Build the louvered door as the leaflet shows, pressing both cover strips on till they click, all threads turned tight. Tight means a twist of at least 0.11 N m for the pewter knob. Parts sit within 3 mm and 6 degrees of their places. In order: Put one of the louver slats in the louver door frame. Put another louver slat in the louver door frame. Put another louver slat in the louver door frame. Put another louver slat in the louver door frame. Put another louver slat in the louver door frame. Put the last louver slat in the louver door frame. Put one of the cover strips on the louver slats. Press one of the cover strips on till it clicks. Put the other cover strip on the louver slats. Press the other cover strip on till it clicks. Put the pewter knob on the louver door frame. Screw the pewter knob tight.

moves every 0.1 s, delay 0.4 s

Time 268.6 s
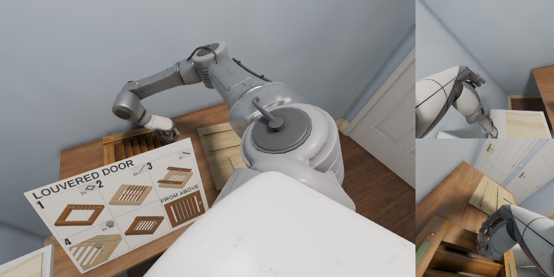C550 R458653381500600500599500511023t515530634i526570635m506569635r489546560e508567375 L350525247500600500581500441103t509510633i525388635m506387635r489387631e373521155 E446550

Rt500511498
Rt500511498m501496499
Rt500508498i499496499m500497499
R501500499500499500500t500503500i500499500m500499500
R501500498500497500500t500499500i500501500m499500500
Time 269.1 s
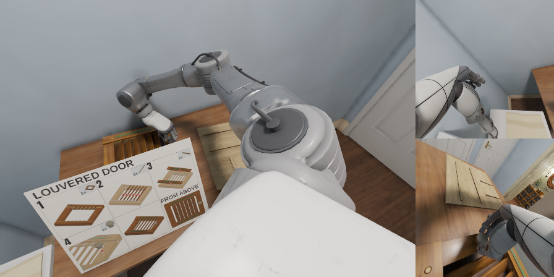C550 R458654381500600500591500459023t515529634i526569635m506568635r489546560e509571374 L350525247500600500581500441103t509510633i525388635m506387635r489387631e373521155 E446550

R501500498500494500500m500501500
R501499499500491500500t500499500i500501500
R501499499500484500500i500501500m500502500
R501499499500475500500t500497500i500503500m500503500
R501499499500462500500t499494500i500508500m500509500r500499503
R501498500500452500500r500498506
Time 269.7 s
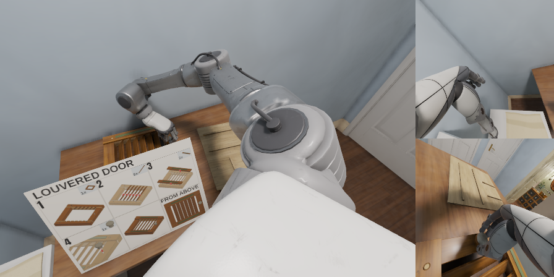C550 R458654380500600500594500465026t515527634i526571635m506569636r489546560e509571374 L350525247500600500581500441103t509510633i525388635m506387635r489387631e373521155 E446550

R501498500501447500500t500497500r500498508
R501499499501446500500r500498507
R501499499500446500500t500501500r500499505
R501499499500446500500m501500500r500500503
R501498500500446500500
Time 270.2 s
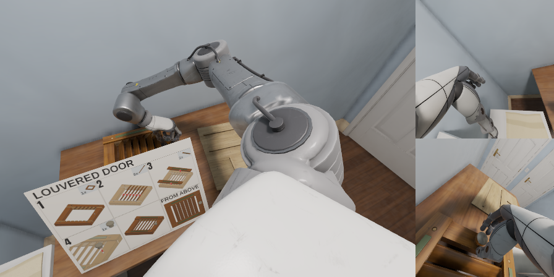C550 R459654381500600500598500520038t514522634i526577635m506577636r489545563e508565375 L350525247500600500581500441103t509510633i525388635m506387635r489387631e373521155 E446550

R501499500500447500500r500500501e525477505
R501499500500447501500
R502499499500446501500
R502499499500446501500
R501498500499449501500
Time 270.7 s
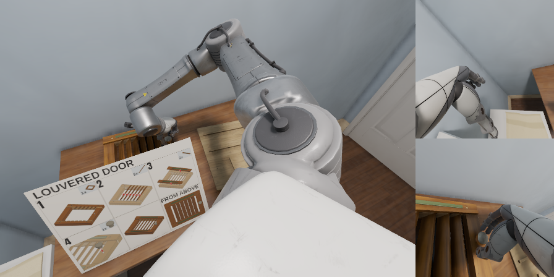C550 R458654381501600500524500597040t514523634i526579635m507579636r489544571e517554379 L350525247500600500581500441103t509510633i525388635m506387635r489387631e373521155 E446550

R501498501499458501500e521483498
R501498501499470502500 Le499500503
R501498500499484502500
hold
R501500500
